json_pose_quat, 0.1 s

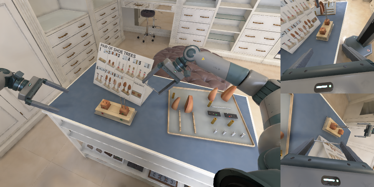R 620 -269 170, 14 66 -74, 31 68 66, 117. L 721 220 134, -24 -75 -62, -95 30 0, 128. Base. Head -19 46. Camera 133 -27 680, 65 -23 -72, -33 -95 0
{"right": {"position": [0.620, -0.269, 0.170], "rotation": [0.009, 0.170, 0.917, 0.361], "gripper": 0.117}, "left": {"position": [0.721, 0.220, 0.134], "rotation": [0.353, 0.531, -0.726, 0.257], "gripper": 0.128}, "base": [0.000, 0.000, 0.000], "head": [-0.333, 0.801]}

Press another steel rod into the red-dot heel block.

{"right": {"position": [0.635, -0.207, 0.166], "rotation": [0.023, 0.149, 0.882, 0.447], "gripper": 0.106}}
